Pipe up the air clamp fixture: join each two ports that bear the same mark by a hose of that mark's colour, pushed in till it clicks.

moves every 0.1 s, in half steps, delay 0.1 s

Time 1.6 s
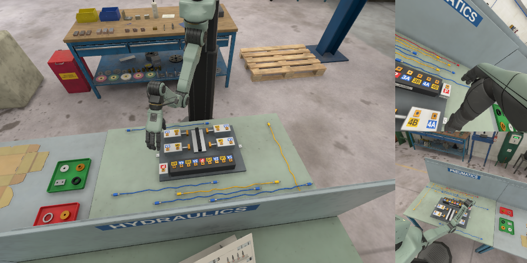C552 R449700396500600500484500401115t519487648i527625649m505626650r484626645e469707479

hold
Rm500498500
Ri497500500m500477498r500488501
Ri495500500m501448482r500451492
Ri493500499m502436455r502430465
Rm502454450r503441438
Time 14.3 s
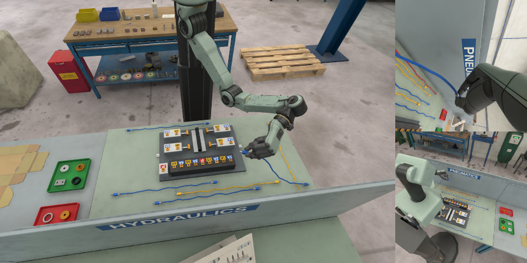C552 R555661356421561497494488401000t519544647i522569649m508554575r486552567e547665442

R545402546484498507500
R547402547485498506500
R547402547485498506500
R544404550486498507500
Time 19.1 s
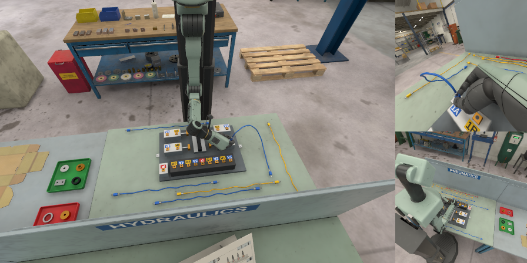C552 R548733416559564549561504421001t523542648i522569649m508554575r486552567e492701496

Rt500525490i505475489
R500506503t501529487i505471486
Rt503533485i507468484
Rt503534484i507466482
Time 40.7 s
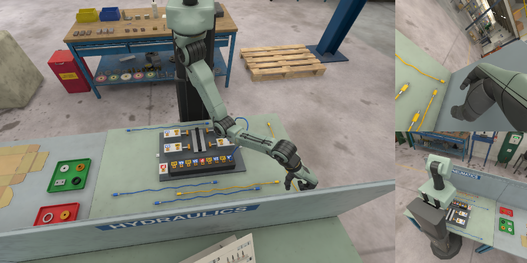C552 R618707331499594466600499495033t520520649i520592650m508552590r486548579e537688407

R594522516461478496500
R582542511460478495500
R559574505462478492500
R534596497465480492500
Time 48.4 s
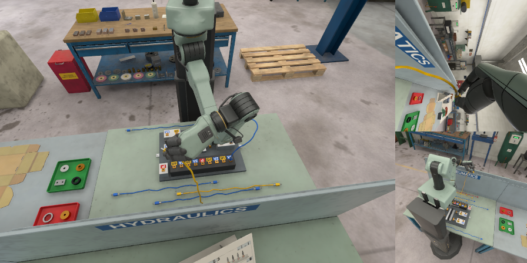C552 R471623326422558522456474414000t520544648i522569650m508554576r486552567e514670377

R379498480496530499500
R382502479495528496500
R394522487491522495500
R422544497485516493500
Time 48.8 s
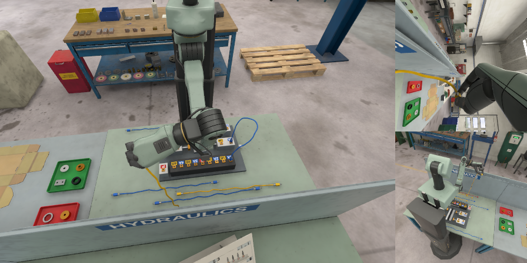C552 R445624322430561538437472428000t520544648i522569650m508554576r486552567e497666372

R481570510484500492500
R536590522482484490500
R562600528483478489500
R565600531485480487500t508532486i506468484
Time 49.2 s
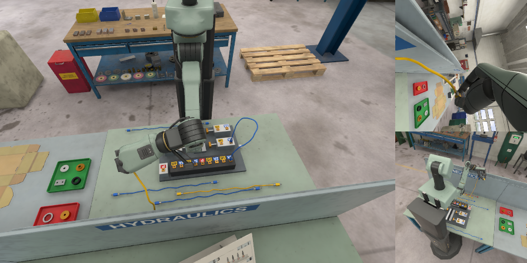C552 R443642325434570528437468429000t520544648i522569650m508554576r486552567e496682383

R559598529484480484500t508535483i506465481
R554600526486480483500
R554600526488482480500i507465482
R555598528491482477500
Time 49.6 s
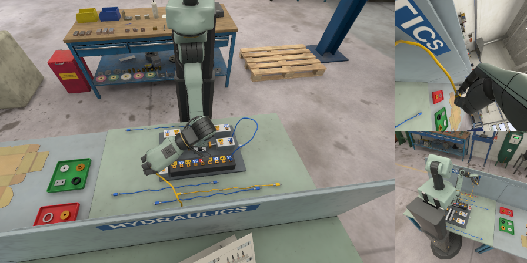C552 R457664330440579509445466424000t520543648i523569650m508554576r486552567e499698403

R558598527495484475500
R556598526496486473500
R553598524500486472500
R552598522505488473500
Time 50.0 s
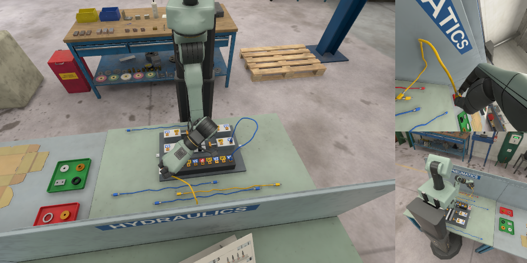C552 R470687336455589498449473419000t520543648i522569650m508554576r486552567e497708421

R547590521506490477500
R541576519507492480500
R531556513506496484500
R519536508505498488500
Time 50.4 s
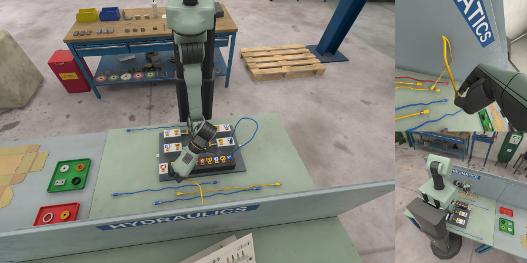C552 R481706340471596500451485414000t520543648i522569650m508554576r486552567e496712432

R510518503t506532486i506468484
Rt506525490i505475489m500501499r500501499
Rt505518494i503481493m500501498r500501498
Rt505515495i503485494m500501499r500500499
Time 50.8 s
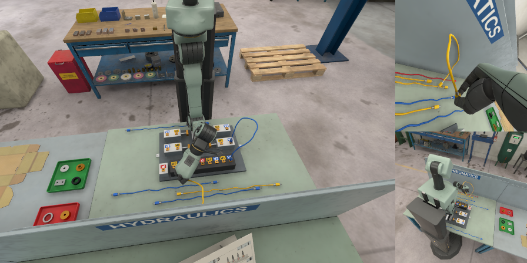C552 R483709341474597501451488414000t521543648i521569650m508554575r486552567e496712433

Rt503516495
Rm500499501
hold
R500496500
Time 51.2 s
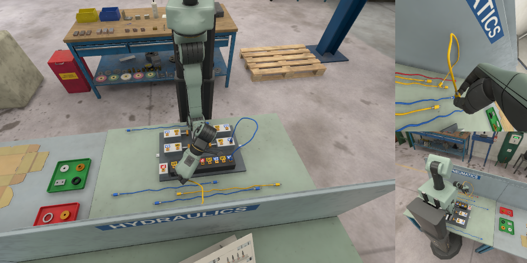C552 R483709341474597501451488414001t522542648i522569649m508554575r486552566e496712433

R500484500e500484500
R500466500e500466500
R500454500e500458497
R500452500e501458496
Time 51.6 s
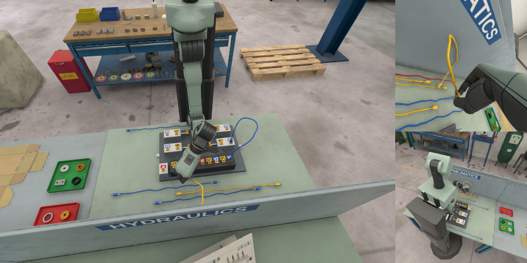C552 R483704341474597501451488414001t522542648i522569649m508554575r486552566e496706432

R500454500e501458496
R500462500e499460502
R500476500e498466509
Rt501516494r500500501
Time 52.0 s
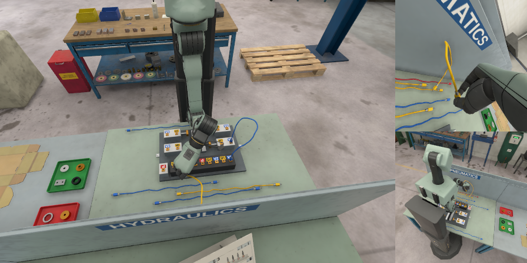C552 R483695341474597501451488414001t522542648i522569649m508554575r486552566e496699432

hold
hold
hold
R500500500
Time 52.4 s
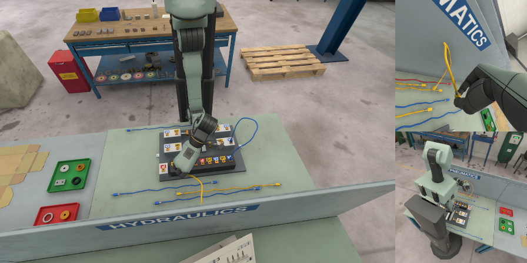C552 R483694341474597501451488414000t521542648i522569649m508554575r486552567e496697433

B498500499
B491500498
B480500495
B469500492
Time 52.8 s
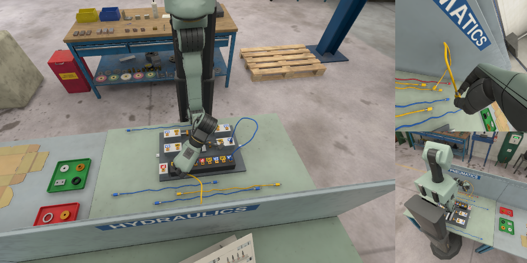C552 R483695343474597502451488414000t521542648i522569649m508554575r486552567e495697437

B460500489
B453501487
B447501485
B444501486
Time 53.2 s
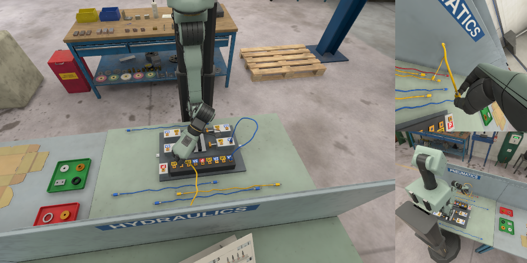C552 R478694363474597502447488416000t521542648i522570649m508554575r486552567e495697457

B444501486
B445501486
B448501488
B454500489
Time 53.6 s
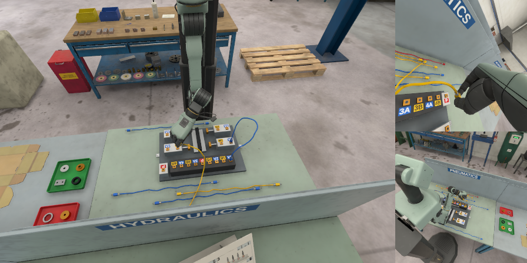C552 R475694389475597503444488418000t520542648i522569649m508554575r486552567e496697482

B462500491
B471500492
B482500494
B492500497
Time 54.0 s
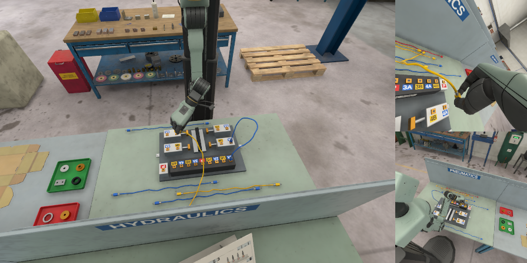C552 R474694405475597504442488420000t520542648i522569649m508554575r486552567e496697495

hold
hold
hold
hold
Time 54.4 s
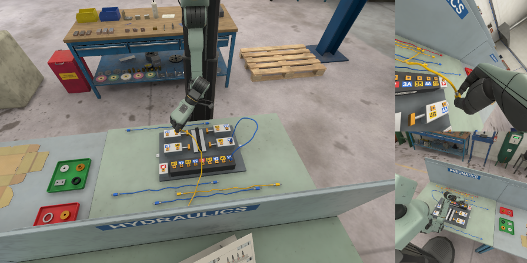C552 R473694405475597504441488420000t520542648i522569649m508554575r486552567e496697496

hold
hold
hold
hold
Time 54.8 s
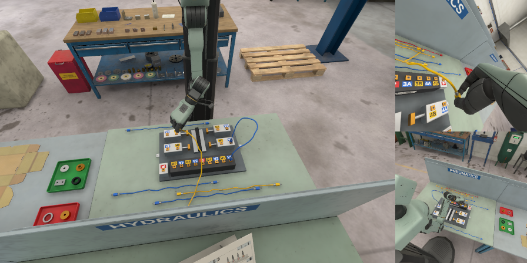C552 R473694406475597504441488420000t520542648i522569649m508554575r486552567e496697496

R513504503497494495500
R529510506495488488500
R542518509493482481500
R555524509491476474500t501518494i502482493
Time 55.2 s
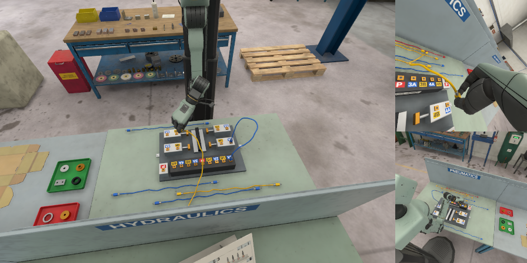C552 R477695406479598501445489418000t520542648i522569649m508554575r486552567e496698498

R566528511489472470500
R572530511488468467500t502522492i504478491
R572530511491468464500t504525490i505475489m500500501
R573532509492468462500t504529488i506471487
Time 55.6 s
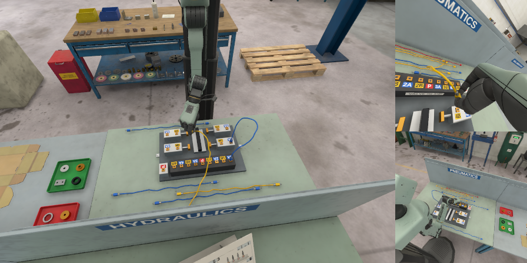C552 R494702408504600491464493407000t520542648i522569649m508554575r486552567e494700512

R575534507494468461500t504532486i506468485
R573534509496470461500t505536484i507465482
R572534508498470459500
R573534506498470459500
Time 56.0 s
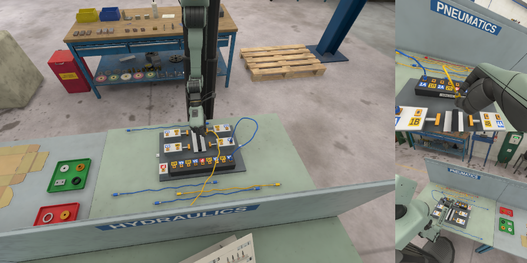C552 R509709410530595492483497402000t519543648i522569649m508554576r486552567e494700519

R572538508501470459500
R566544508502472460500
R555554509503476466500
R541558511503482474500
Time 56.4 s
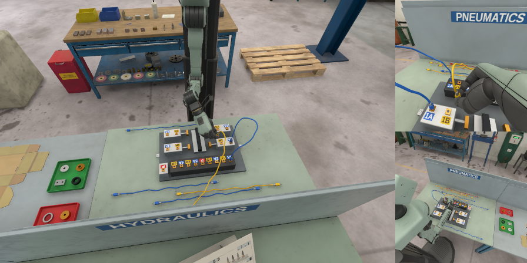C552 R528718412560580504507500400000t519543648i522569650m508554576r486552567e494701522

R520550507502492486500
R505540504
R499522502t505533485i506467483
R500506500500500500500t504526490i505474488m500501499r500500499
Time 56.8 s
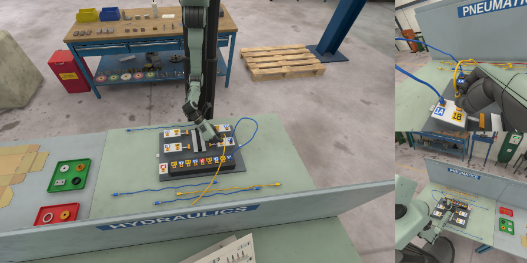C552 R533728414567574509513500401000t519543648i522569650m508554576r486552567e494701523

Rt503519493i503480492m500501498r500501498
R500500500t503515495i503484494r500500499
Rt502515495
Rm500499501r500500501
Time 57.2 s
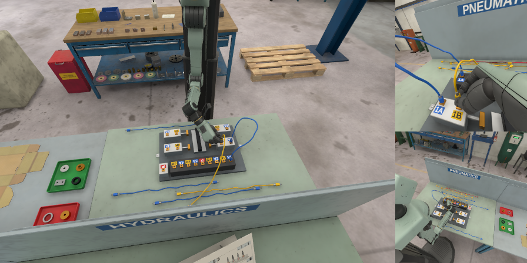C552 R533728414567574509513500401001t520542648i522569650m508555574r486552566e494701523

R500504500
R500512503501500498500
R502516504504500498500
R502516504
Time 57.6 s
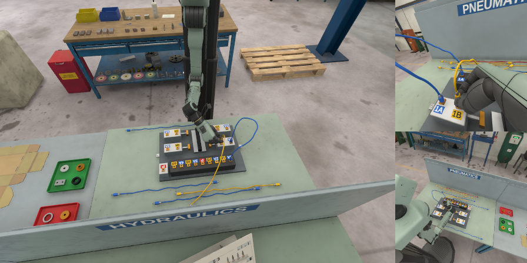C552 R533729414567574509513500401000t520542648i522569650m508554575r486553567e494701523

R500514503
R500512503
R502512501
R502516501
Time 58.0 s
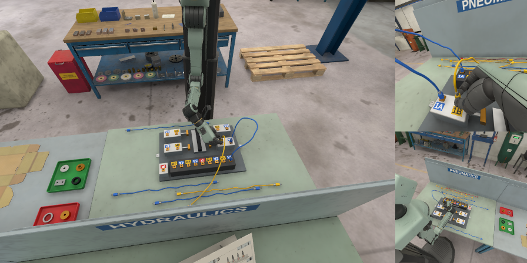C552 R533733415567573510513502401000t520542648i522569650m508554575r486553567e494700524

R500516503t502518494i503482493r500499501
R502514504t502522492i503478491
Rt502525490i504475489
Rt503529488i506471487
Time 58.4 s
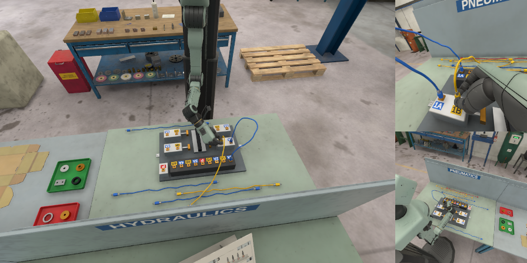C552 R533734415568573510513501401000t520543648i522569649m508554575r486552567e494700524

Rt504532486i507468484
Rt504535483i507465481
hold
R502510504
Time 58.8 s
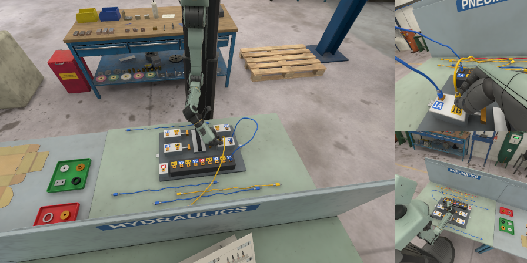C552 R533734415568573509513501401000t520543648i522569649m508554575r486552568e494701524

R504518508t504535484
R504524511
R504528514
R506530515504498501500
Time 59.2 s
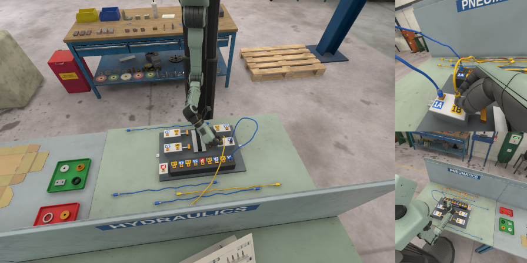C552 R533735415568573509513500401000t520544647i523569649m508554575r486552568e494700525

R510530513
R512532510
R509532508
R506530508
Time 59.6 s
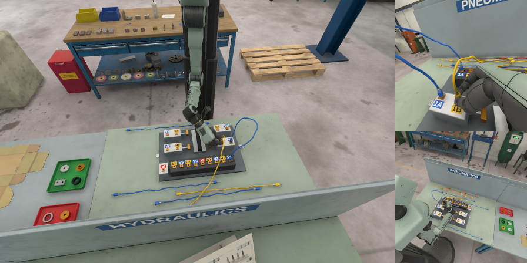C552 R533736415568573509513500401000t520544647i523570649m508554575r486552568e494700525

R504528511
R504528514
R507528514
R508528515
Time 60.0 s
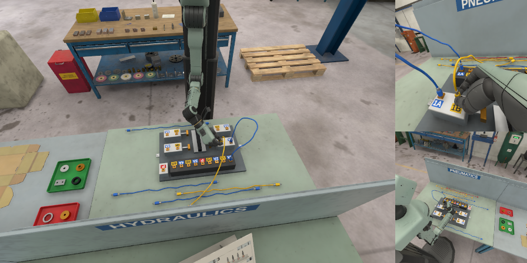C552 R533736415568573509513500401000t521545647i523570649m508554575r486552568e494700525

hold
hold
R505514507
R500502500
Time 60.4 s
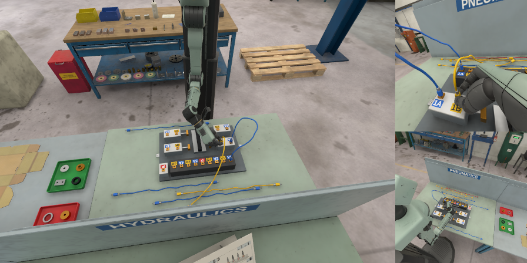C552 R533736415568573509513500401000t521545647i523571649m508554575r486552568e494701525

R500498500
R500498500
hold
Rt505532485i506467484
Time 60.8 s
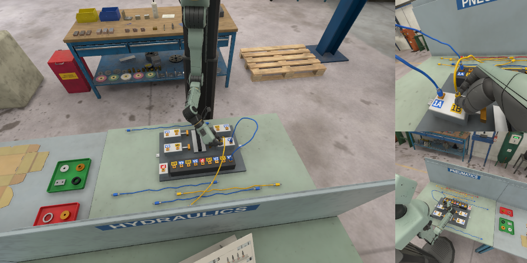C552 R533736415567573511513502401000t520544647i522570649m508554575r486552568e494701524

Ri506466483
Rt505535483i507464482
Rt504525490i505474489
Rt501509497i501491497
R497502500t500499500i501500500
R496500502i500501500
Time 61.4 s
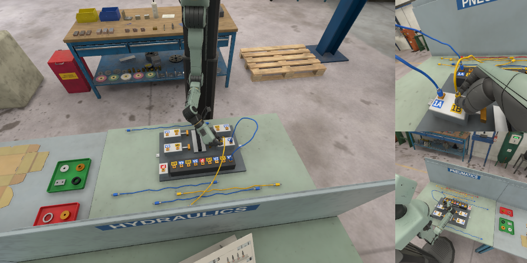C552 R533736415567573511514502401001t519543648i521572650m508554575r486552568e494701524

R493494499t500499500
R484488497
R477480496t500497500i500501499
R474472497t500492500i499506499m500498503r500499503
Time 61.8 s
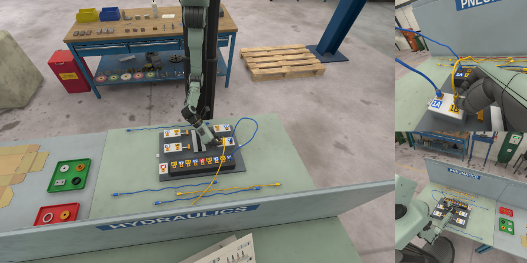C552 R530733414567573511513502401003t519542648i521573649m508554575r486552568e494701523

R474462494500498503500t500488500i498511500m500499505r500499506
R472444487499498507500t500487501i498513501m500499509r500499506
R470426480497496510500t500487501i499513501m500500508r500499507
R478422474495494512500t500490501i500510501m500500504r500499506
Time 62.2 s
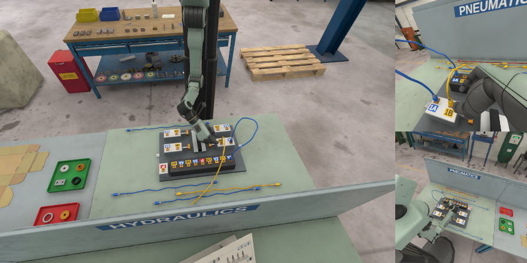C552 R523721412564576510515501401024t519527648i519587650m508552584r486550575e493700517

R485428472497492513500i500505500m500500503r500498505
R492444475497494510500t500497500i500501500m500500504
R496462483498496506500
R498482493499498504500
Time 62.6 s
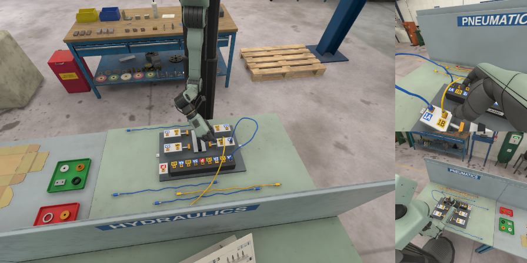C552 R520709407557581511519500402032t519521649i520592650m508552588r486548580e491699507

hold
R502500501
hold
B501500501
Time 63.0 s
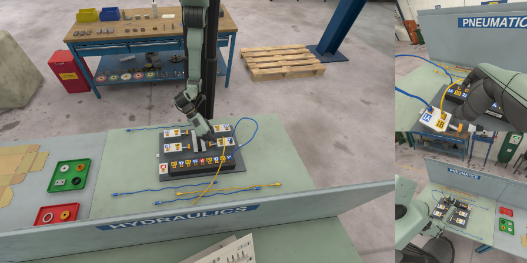C552 R520708406556582511519500402032t519521649i520592650m508552589r486548580e491699506

B509500506
B522500515
B535501524
R501506490 B542501530
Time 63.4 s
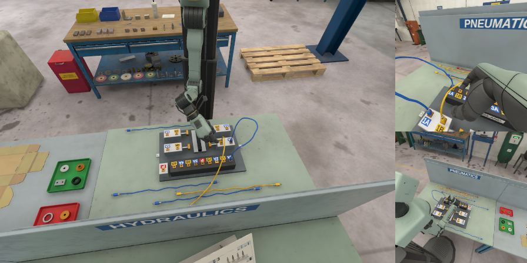C552 R525707400556582513523499403032t519521649i520592650m508552589r486548580e492699498

B543501530
B537501525
B524501517
R499496507
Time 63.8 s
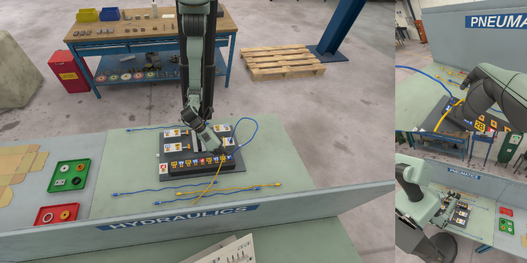C552 R534708385555582518531500405032t519521649i520592650m508552589r486548580e493699481

hold
hold
R499498502
hold
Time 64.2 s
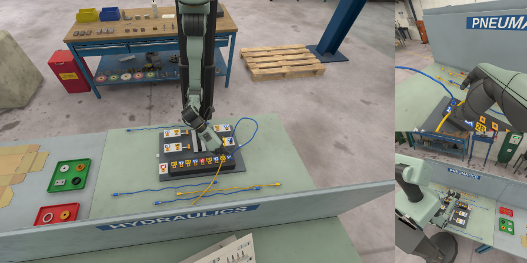C552 R534707386555582517530500405032t519521649i520592650m508552589r486548580e493699481

hold
hold
hold
R490498487498498506500
